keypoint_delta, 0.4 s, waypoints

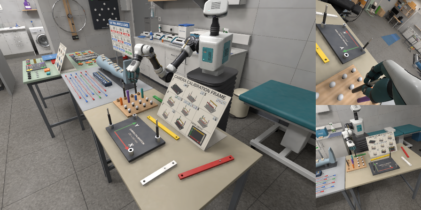R -175 469 1113, -1 100 -3, -54 -4 -84, 4, tips 18 40 124, 22 60 123, 4 59 122, -10 40 66, -21 39 60. Base. Camera 1466, -2 52 86, 100 4 0

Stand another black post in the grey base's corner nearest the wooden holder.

R504500333496499497504499502t499515494i499493497m501493497r500500500l500500500 B500500500
